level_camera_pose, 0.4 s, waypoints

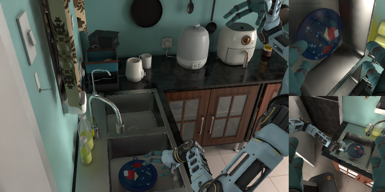R 361 305 921, -65 53 -54, -60 8 80, 112, tips 19 -66 131, 19 66 131, -19 66 131, -19 -66 131. L 50 898 761, -66 71 25, -72 -69 3, 88, tips 19 52 131, 19 -52 131, -19 -51 131, -19 52 131. Camera 1106, 0 57 82, 100 0 0
R590576480435553446440508580112t500500500i500500500m500500500r500500500 L512725440434571525428431503088t500500500i500500500m500500500r500500500

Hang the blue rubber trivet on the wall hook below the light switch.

L513725441432568526436427524088
